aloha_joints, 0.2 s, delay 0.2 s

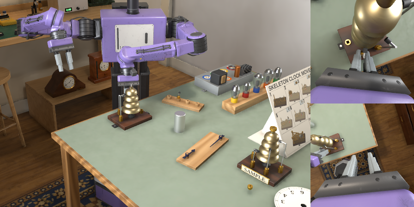R joints 118 78 86 112 67 104 -20, 496 -329 259, 38 16 -91, 39 -92 0, 34. L joints 94 11 81 104 36 102 67, 457 -57 63, 41 2 -91, 4 -100 0, 13. Torso joints 734. Base. Camera 2053 -203 917, -87 15 -47, 15 99 3
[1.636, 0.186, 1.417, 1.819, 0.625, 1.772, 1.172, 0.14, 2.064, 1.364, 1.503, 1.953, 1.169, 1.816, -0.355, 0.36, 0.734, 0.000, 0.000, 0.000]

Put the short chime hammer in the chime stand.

[1.606, 0.180, 1.395, 1.808, 0.601, 1.748, 1.191, 0.00, 2.063, 1.363, 1.502, 1.949, 1.169, 1.815, -0.356, 0.36, 0.734, 0.000, 0.000, 0.000]
